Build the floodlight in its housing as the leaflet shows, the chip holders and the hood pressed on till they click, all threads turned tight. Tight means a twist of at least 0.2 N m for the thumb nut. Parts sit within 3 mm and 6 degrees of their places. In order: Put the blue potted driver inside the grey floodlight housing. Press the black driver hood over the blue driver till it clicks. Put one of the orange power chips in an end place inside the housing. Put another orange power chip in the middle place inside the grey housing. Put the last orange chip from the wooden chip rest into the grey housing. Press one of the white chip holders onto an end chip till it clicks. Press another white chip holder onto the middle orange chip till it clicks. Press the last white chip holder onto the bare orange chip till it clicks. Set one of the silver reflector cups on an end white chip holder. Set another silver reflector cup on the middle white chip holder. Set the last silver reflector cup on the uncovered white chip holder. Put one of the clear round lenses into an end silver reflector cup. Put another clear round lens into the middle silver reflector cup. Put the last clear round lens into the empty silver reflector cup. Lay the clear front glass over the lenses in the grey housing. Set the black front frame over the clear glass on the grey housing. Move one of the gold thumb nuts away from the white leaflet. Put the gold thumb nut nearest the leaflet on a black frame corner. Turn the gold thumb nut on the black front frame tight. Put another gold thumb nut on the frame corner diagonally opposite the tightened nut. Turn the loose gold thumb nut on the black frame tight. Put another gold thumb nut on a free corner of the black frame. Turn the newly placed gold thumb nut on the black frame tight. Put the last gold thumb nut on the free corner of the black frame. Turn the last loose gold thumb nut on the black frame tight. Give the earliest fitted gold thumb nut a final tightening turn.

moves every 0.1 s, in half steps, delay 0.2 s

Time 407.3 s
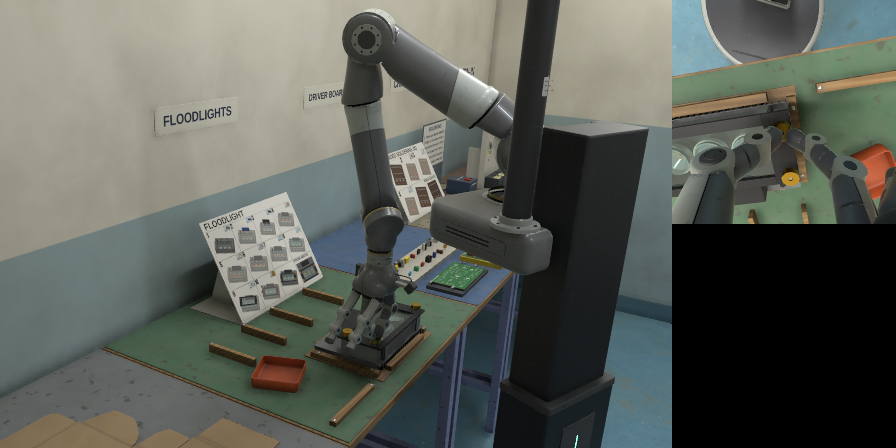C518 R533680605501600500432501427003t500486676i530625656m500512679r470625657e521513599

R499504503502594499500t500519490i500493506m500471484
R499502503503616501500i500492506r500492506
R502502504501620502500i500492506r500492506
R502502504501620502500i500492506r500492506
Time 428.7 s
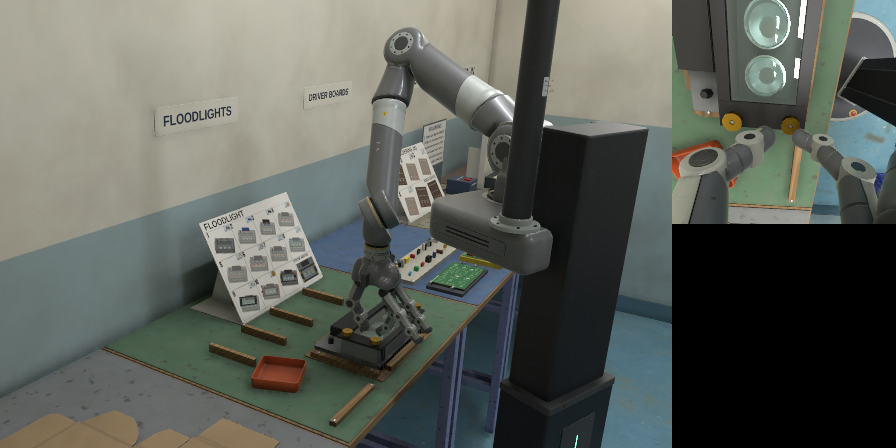C518 R531677606501600501591499459018t500478676i530624658m500519678r470625657e547524655

R486496508500420500500
R485496507500420500500e486482473
R485498507499420498500e488488479
R484500509499420498500
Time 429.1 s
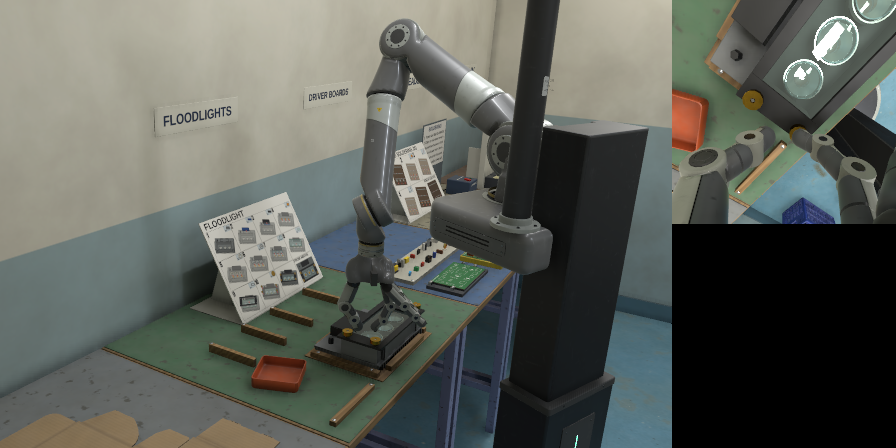C518 R528676608500600500598499519018t500478676i530624658m500519678r470625657e544519649

R486500508500422500500
R486500508500420500500
R486498508500420500500e491490480
R484498509498420501500e493492485
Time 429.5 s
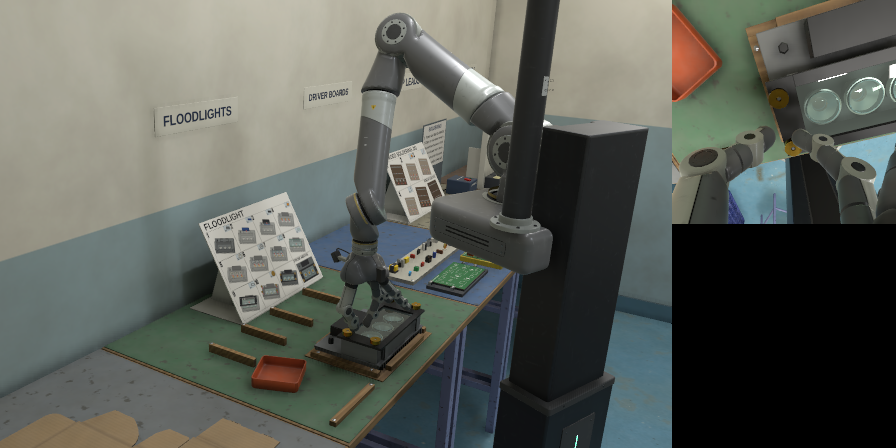C518 R524676610501600500570499572018t500478676i530624658m500519678r470625657e541516644

R487500510499420498500e492494486
R486500508499420498500
R485500507500420500500
R487500510500420500500
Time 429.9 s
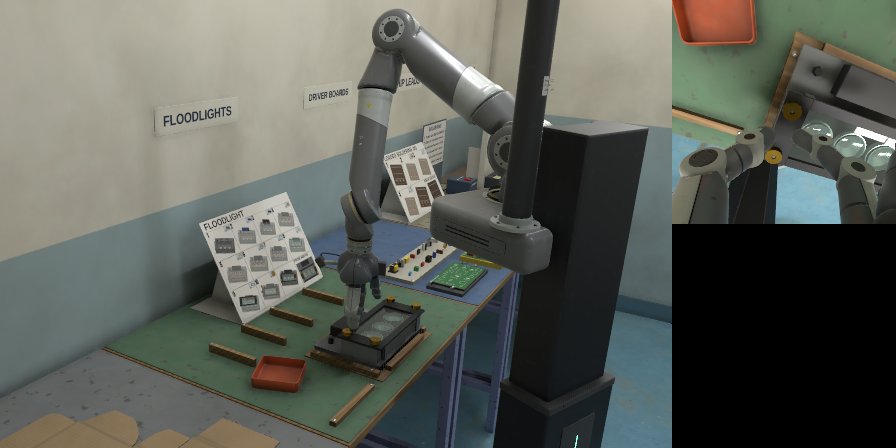C518 R521676612501600501515499599018t500478676i530624658m500519678r470625657e539514640

R487500510500420500500e501500502
R487498510500426500500e507504510
R491498509499438498500
R494500507499452498500
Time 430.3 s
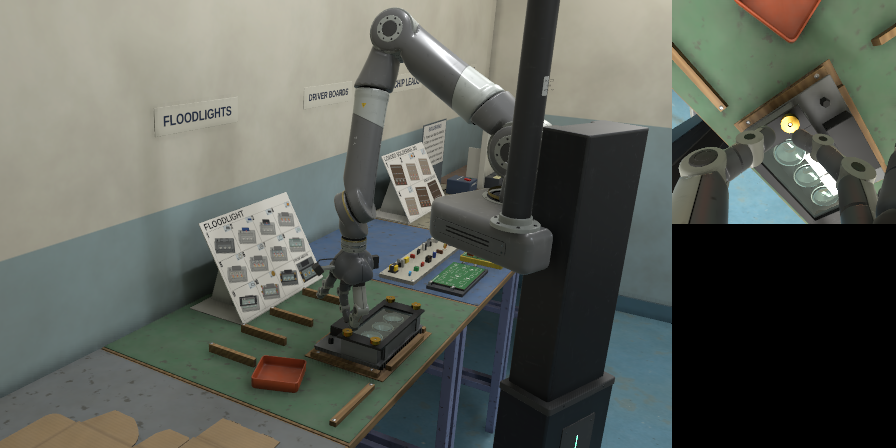C518 R518676614501600501456500590018t500478676i530624658m500519678r470625657e538514638

R496500506500464500500
R499500503498480501500
hold
R500500500500500500500
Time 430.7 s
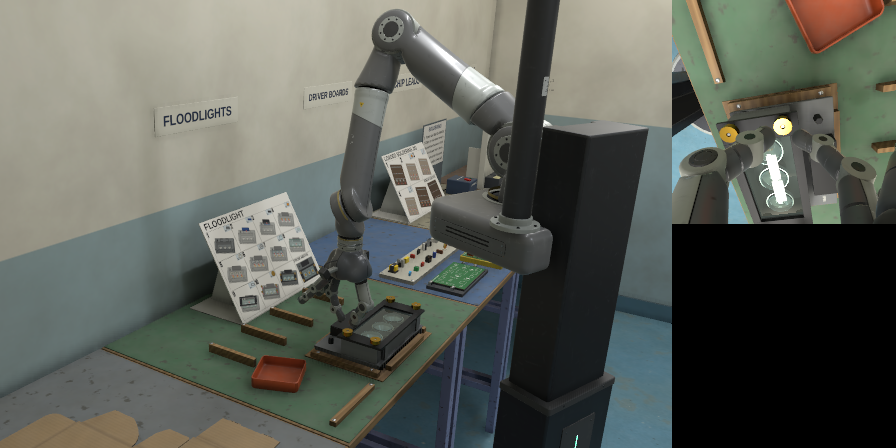C518 R517676615501600501425500566018t500478676i530624658m500519678r470625657e539514640

hold
Rt500501500
R503506501
R503518503501500502500
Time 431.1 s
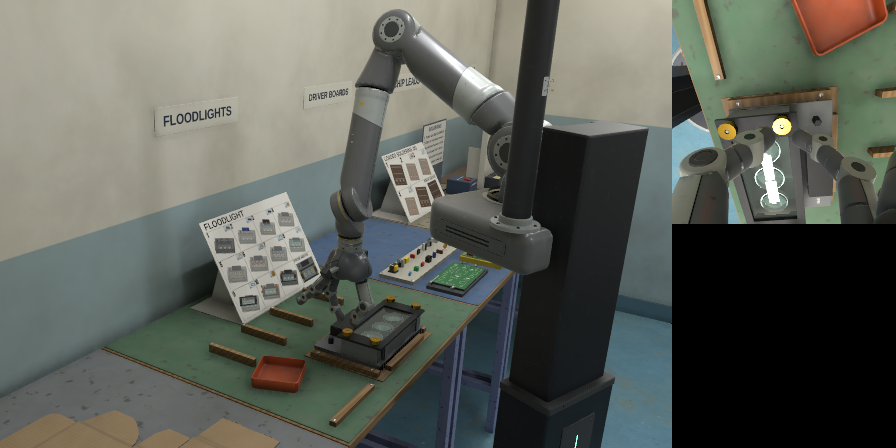C518 R516676615501600500423501564018t500478676i530624658m500519678r470625657e539514641

R503526501
R500524500
R500516500
Rt500501500m500499500
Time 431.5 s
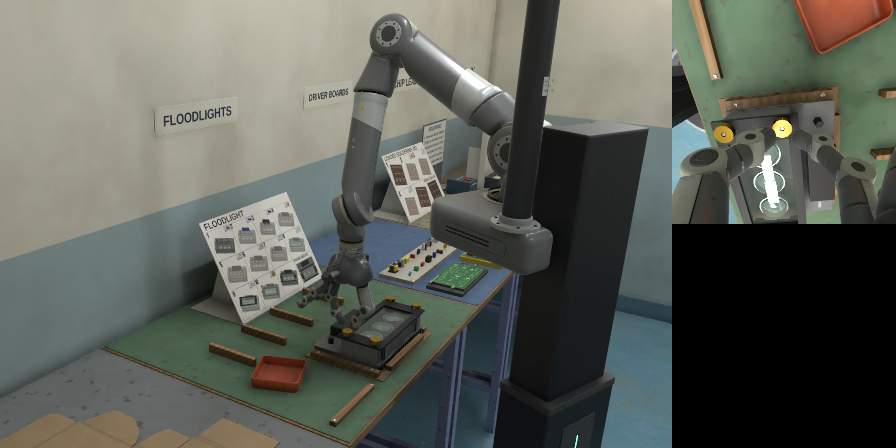C518 R517679616500600501423500564017t500479676i530624658m500519678r470625657e537517641

Rt500503500m500494500
Rt500501500
Rm500494500
Rt500502499m500498499
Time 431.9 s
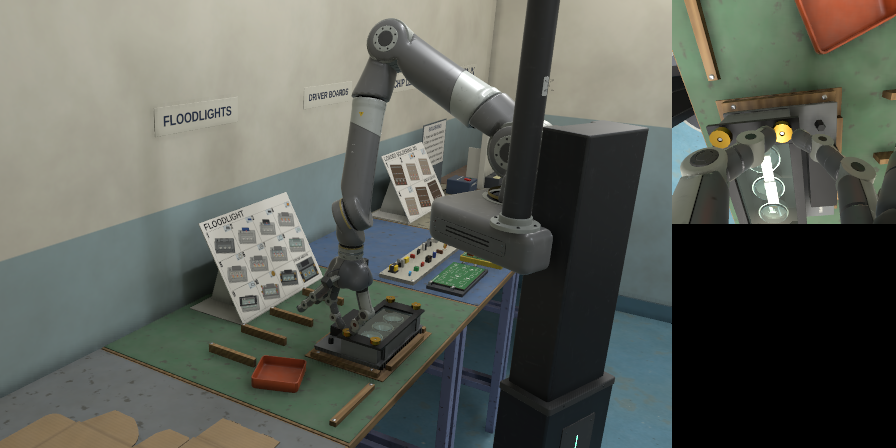C518 R517681616500600501423500564015t500479676i530624658m500518678r470625657e536519642

Rt500506498i500499500m500493497r500498502
Rt500507498i500498501m500492497r500497503
Ri500498501m500492497
Rt500505498i500501499m500493497r500497502
